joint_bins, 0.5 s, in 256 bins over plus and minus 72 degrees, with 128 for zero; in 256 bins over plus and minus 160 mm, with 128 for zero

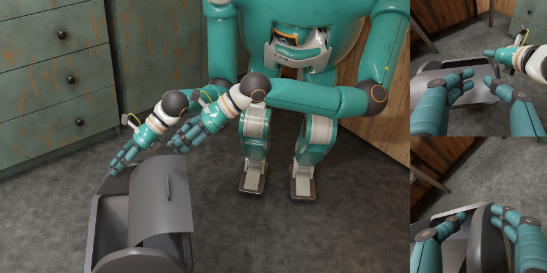R joints 47 -1 30 115 -33 -73 154, 540 -451 479, 47 -60 -64, -87 -22 -43, 41, tips 0 -29 145, 12 29 147, -12 29 147. L joints 98 13 -50 80 -130 54 -100, 555 -280 604, 22 -76 -61, -98 -17 -14, 15, tips 0 17 145, 12 -15 147, -12 -15 147. Torso joints 161. Camera 1411 -69 1312, -78 -13 -62, -16 99 0

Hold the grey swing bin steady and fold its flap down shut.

128 128 128 127 128 129 128 68 128 131 128 128 124 128 128 124 128 128 128 128 128 128 128 128 30 128 128 128 128 128 128 128 128 128 128
